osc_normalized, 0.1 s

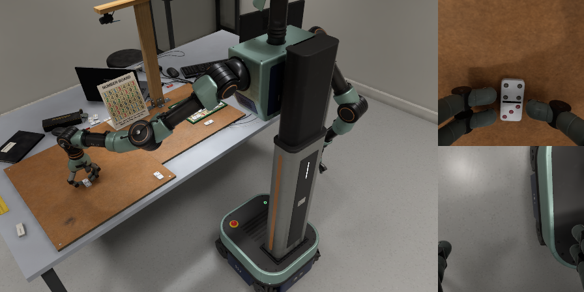R 2 -309 447, 0 0 -100, 9 100 0, 126, tips 0 -75 146, 12 74 147, -12 74 147. L 406 705 761, 0 0 -100, -9 100 0, 27, tips 0 23 130, 12 -22 131, -12 -21 131. Base. Camera -756 879 1793, 61 -46 -64, -62 -78 -3

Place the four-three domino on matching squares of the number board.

[0.000, 0.000, 0.000, 0.000, 0.000, 0.000, -1.00, 0.000, 0.000, 0.000, 0.000, 0.000, 0.000, 0.000, 0.000, 0.000, 0.000, 0.000, -0.005, 0.000, 0.000, 0.000, 0.56, 0.000, 0.000, 0.000, 0.000, 0.000, 0.000, 0.000, 0.000, 0.000, 0.000, 0.000, 0.000]
